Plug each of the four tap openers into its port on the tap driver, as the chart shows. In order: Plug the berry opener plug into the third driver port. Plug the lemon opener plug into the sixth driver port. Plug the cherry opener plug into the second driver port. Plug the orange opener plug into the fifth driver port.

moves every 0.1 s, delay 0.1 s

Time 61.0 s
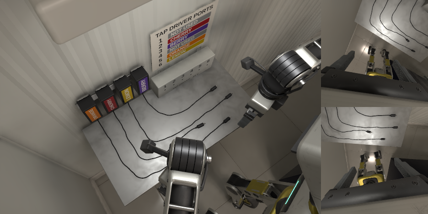C567 R568663316500600500563500577110e631620350 L513664271500600500563500577110e505622201

hold
B505500500
B516500500
B526500500
B527500500
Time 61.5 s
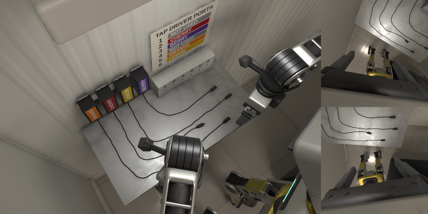C567 R565662318500600500563500577110e629620351 L510664273500600500563500577110e503622202

B516500500
hold
hold
hold
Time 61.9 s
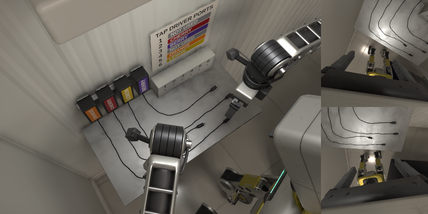C567 R560663322500600500563500577110e623620356 L505664278500600500563500577110e497622207

hold
hold
hold
R500505505500505500495
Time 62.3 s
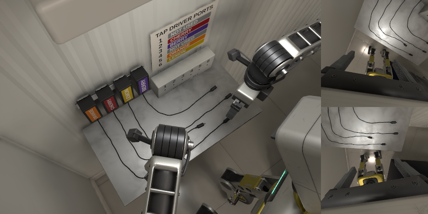C567 R561663322500600500563500577110e623620356 L505664277500600500563500577110e498622207

R500513512500510500483
R500522521500518500500
R500529527500524500487
R500533531500528500500e511513509
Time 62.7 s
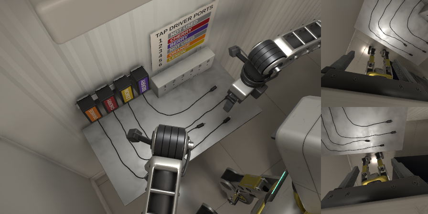C567 R561670329500600500577500563081e625622358 L505664277500600500563500577110e498622207

R499536533500530500487e511513509
R499536534500531500500e509514509
R500537534500531500488e508515509
R500538534501530500500e506515508
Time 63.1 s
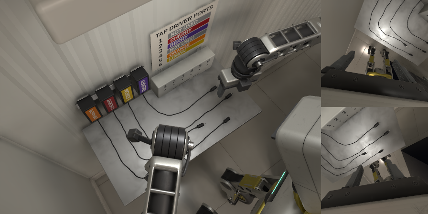C567 R560685343500600500597500523056e629628362 L505664277500600500563500577110e498622207

R500538533501530500489e504515508
R499538532500530501500e503520510
R499539532500531501490e501523511
R500541531501531500500e500526511
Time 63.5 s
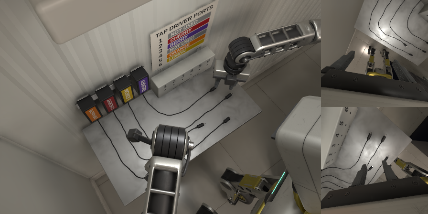C567 R560702357500600499598500478034e631636366 L505664277500600500563500577110e498622207

R500542528501530500500e499525509
R500543524500528500500e496522507
R500543520500525500500e497525507
R500538515501521500500e497523506
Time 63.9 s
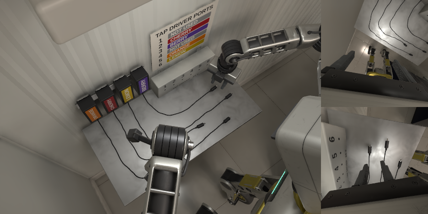C567 R560720369501600499579499439034e630646370 L505664277500600500563500577110e498622207

R500531510501517501497e496514503
R499521506500511501500e497509502
R499513504500507500500e496505501
R500506502
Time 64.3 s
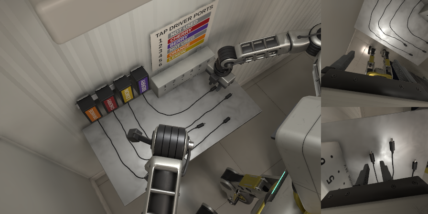C567 R560732373500600500564500423031e629654372 L505664277500600500563500577110e498622207

R500502500
R500500500
hold
hold
R501506502
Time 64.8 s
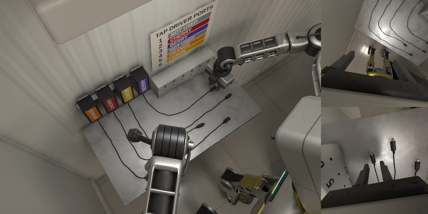C567 R560733373500600500562500422031e628654372 L505664277500600500563500577110e498622207

R502511504500501500500
R502516504
R500517503
R500514501
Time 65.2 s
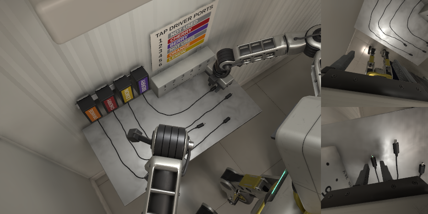C567 R561738374500600500561500421031e628656372 L505664277500600500563500577110e498622207

R500510500
Re502507501
R500502500
hold
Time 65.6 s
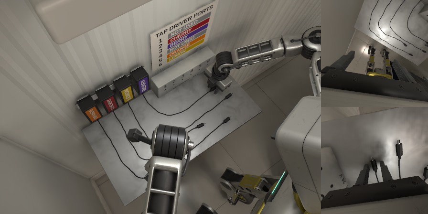C567 R561742374500600500561500421031e627658372 L505664277500600500563500577110e498622207

hold
R500499500500500500469
hold
R500500500
hold
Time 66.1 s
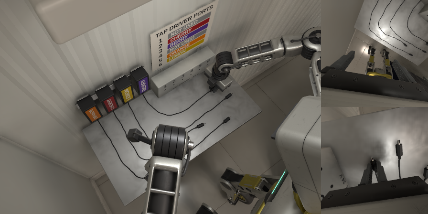C567 R561742375500600500561500421014e627659372 L505664277500600500563500577110e498622207

hold
hold
R500493500500499500500
R498485500500497500500
R494479499500490500500
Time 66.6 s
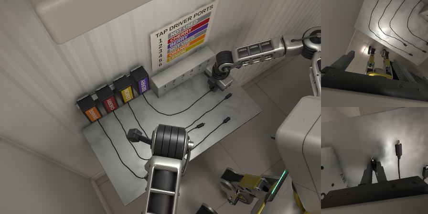C567 R561740375500600500562500422014e627659372 L505664278500600500563500577110e498622207

R489478497500481500500
R485482496500474500500
R484488495500471500500
R483493495500470500500
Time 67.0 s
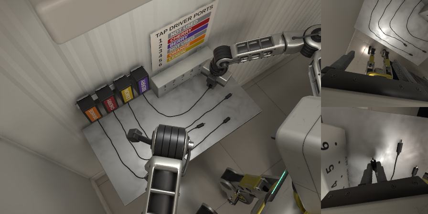C567 R556732373500600500583500444014e626656372 L505664277500600500563500577110e498622207

R482494496500470500500
R481495496500470500500
R480497495500470500500
R480499494500470500500
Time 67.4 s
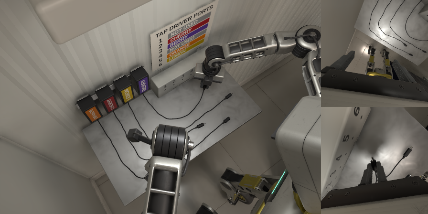C567 R548729371500600500599500486014e619656372 L505664277500600500563500577110e498622207

R479499494500470500500
R478500495500470501500
R478502496500470500500
R478504502500473500500e478503494
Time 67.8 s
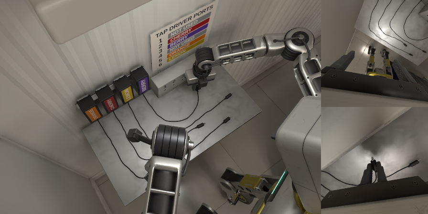C567 R539729369500600500595500530014e610657370 L505664277500600500563500577110e498622207

R480505507500478500500
R486505509500487501500
R492503508501495501500
R497502505
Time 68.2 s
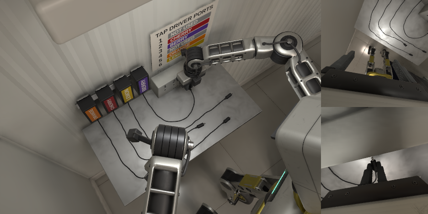C567 R532731372500600500584500554014e602659368 L505664277500600500563500577110e498622207

R499500502
R500500501500500500500
hold
hold
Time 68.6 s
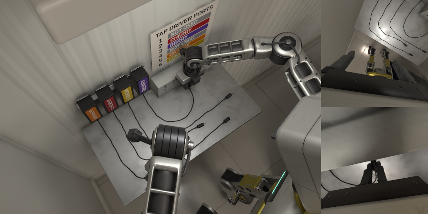C567 R531731373500600501584500555014e601660368 L505664277500600500563500577110e498622207

hold
R498500503
R496499505500499500500
R495499506
R496500506
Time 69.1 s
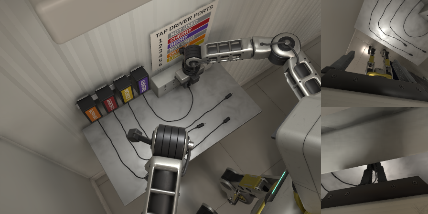C567 R530731374500600500583500555014e600660367 L505664277500600500563500577110e498622207

R496500507
R495500508
R494500509
R493500511
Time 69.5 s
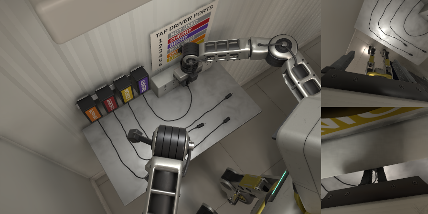C567 R529731376501600499583500556014e598661367 L506664277500600500563500577110e498622207

R493500510
hold
R497500504
R499500502
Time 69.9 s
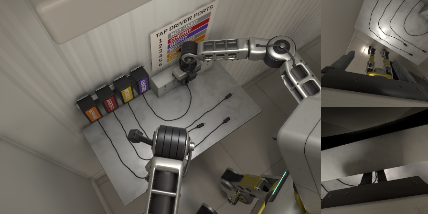C567 R528731377501600499583500555014e597661366 L506664277500600500563500577110e498622207

R500500500
R501500499
hold
hold
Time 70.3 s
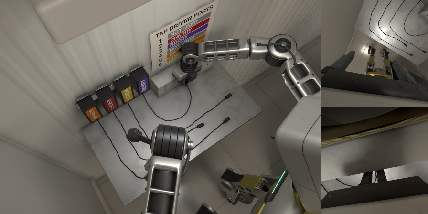C567 R528731377500600501583500555014e598661367 L505664278500600500563500577110e498622207

R501500499500500499518
hold
R500500499500500500500
hold
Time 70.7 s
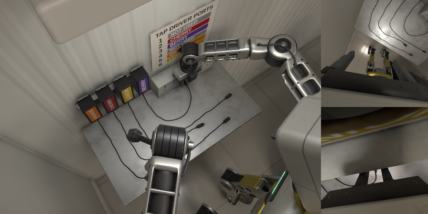C567 R528731377500600501583499555032e598661367 L505664277500600500563500577110e498622207

hold
hold
R502492498
R505484497500502500500
R516481494500511500500
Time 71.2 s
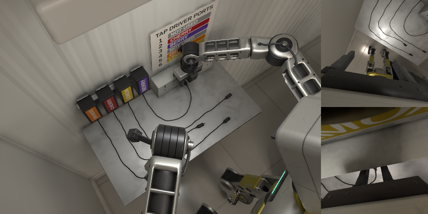C567 R529729376500600501583500555032e598660367 L505664278500600500563500577110e498622207

R528483492500521500500
R537490491499528500500e536487509
R540496491499532500500
R539501491500533500500
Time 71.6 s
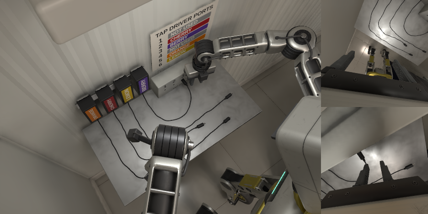C567 R541723373500600500597500525032e610655370 L505664277500600500563500577110e498622207

R538505492500533499500
R537508492499533499500
R536510493499533500500
R534511493500533500500
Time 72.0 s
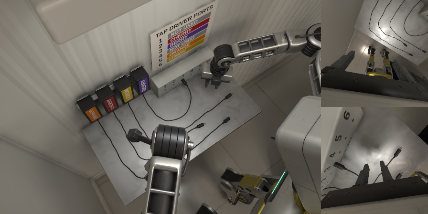C567 R557726369500600500597500477032e626654372 L505664277500600500563500577110e498622207

R533512492500532500500e529503498
R532513493500531500500
R530512494500529500500
R522509495499522499500
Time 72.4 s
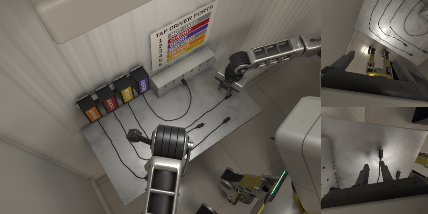C567 R571731366499600501576501435032e640656371 L505664277500600500563500577110e498623207

R514506496499514499500
R507503498500507500500
R503501500
hold
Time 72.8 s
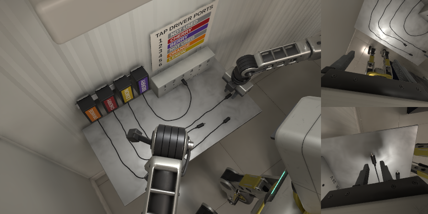C567 R577733364500600500563500422032e646659370 L505664277500600500563500577110e498623207

hold
hold
R500505501
R500511501
R500516501
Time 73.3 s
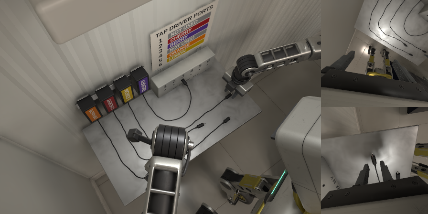C567 R577734365500600500563500422032e646659370 L505664277500600500563500577110e498623207

R500517501
R500514501
R500510500
R500505500
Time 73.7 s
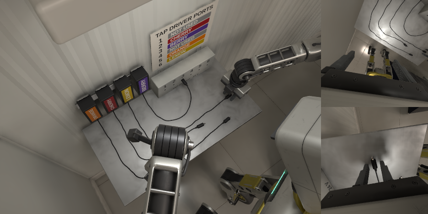C567 R577740365500600500563500422032e645661371 L505664277500600500563500577110e498623207

R500502500
hold
R500500500500500500468
hold
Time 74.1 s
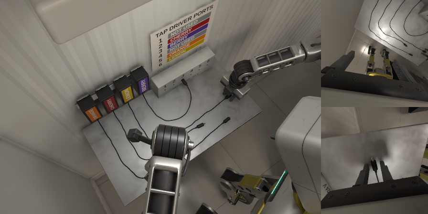C567 R577742365500600500563500422032e644661371 L505664277500600500563500577110e498623207

hold
hold
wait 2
R499492500
R499483501500497500500
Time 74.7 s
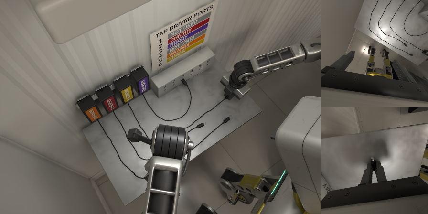C567 R577742365500600500563500422014e644661371 L505664277500600500563500577110e498623207

R497476505500487500500
R495474508500477500500e500490499
R494479510500471499500e496490500
R493485511500469499500e494494501
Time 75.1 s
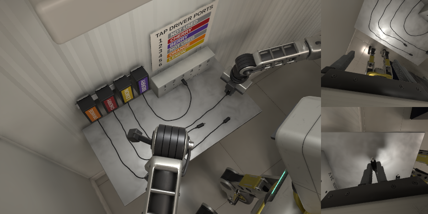C567 R576733367500600500576500435014e645659370 L505664277500600500563500577110e498622207

R492489512500468500500e493497501
R492491512500467500500e493497501
R492493513500467500500e492498501
R492495513500467500500e492498501
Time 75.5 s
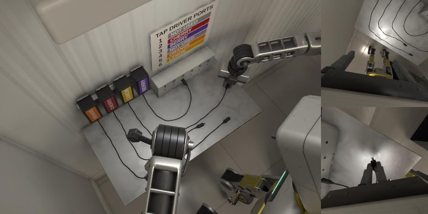C567 R573727372500600500597500477014e643657371 L505665277500600500563500577110e498622207

R491498514500467500500e492497501
R490501516500467500500
R487504520500468500500
R485507523500471500500
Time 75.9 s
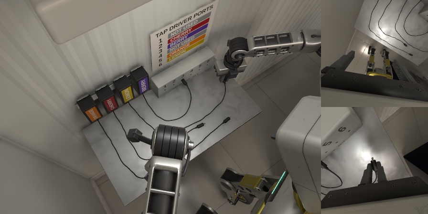C567 R569726378500600500597500526014e639656371 L505664277500600500563500577110e498622207

R484510524500480500500
R484510523501490501500
R488508518501496501500
R492505512500498500500
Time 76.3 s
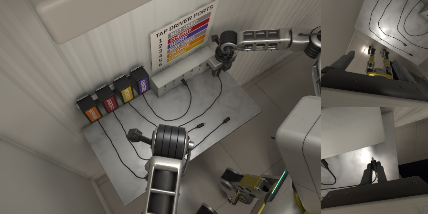C567 R562730388500600500585500553014e630658372 L505664277500600500563500577110e498622207

R496502507
hold
hold
R500500500
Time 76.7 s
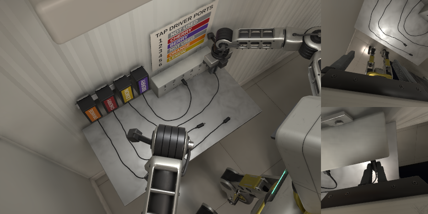C567 R560731392500600500584500555014e627659372 L505664277500600500563500577110e498622207

hold
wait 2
R498500503
R496500506
R495500506500499500500
